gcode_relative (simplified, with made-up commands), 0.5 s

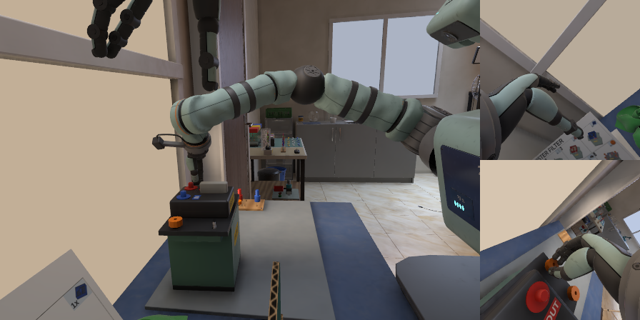R 646 -176 198, -1 1 -100, 21 -98 -1, 13, tips 12 26 105, 20 53 105, 5 51 104. L 538 241 444, 34 0 -94, -94 0 -34, 81, tips 13 10 103, 18 -89 104, 3 -90 105. Base. Camera 426 501 413, 15 -96 -22, -99 -15 -4

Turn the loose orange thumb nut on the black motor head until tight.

T1 G91 G1 X-1.0 Y-0.2 Z7.5 A0.3 B-0.3 C47.3 S15.4
T2 G91 G1 X-0.5 Y-1.0 Z0.4
